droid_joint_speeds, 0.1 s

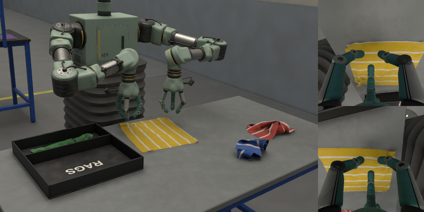R joints 72 25 -81 128 -147 126 96, 354 -69 80, 1 0 -100, -77 64 -1, 37, tips 0 -27 147, 23 13 147, -23 13 147. L joints 80 38 -88 126 -135 111 72, 387 140 79, -1 0 -100, 94 34 -1, 37, tips 0 27 147, 23 -13 147, -23 -13 146. Torso joints 396. Base. Camera 1593 -843 655, -75 57 -34, 59 81 4

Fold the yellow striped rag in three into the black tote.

[-0.05, 0.02, -0.04, -0.01, -0.05, -0.04, -0.01, 0.74, 0.000, 0.000, 0.000, 0.000, 0.000, 0.000, 0.000, 0.000, 0.000, -0.06, 0.00, -0.03, -0.02, -0.06, -0.05, 0.00, 0.74, 0.000, 0.000, 0.000, 0.000, 0.000, 0.000, 0.000, 0.000, 0.000, 0.000, 0.000, 0.000, 0.00]
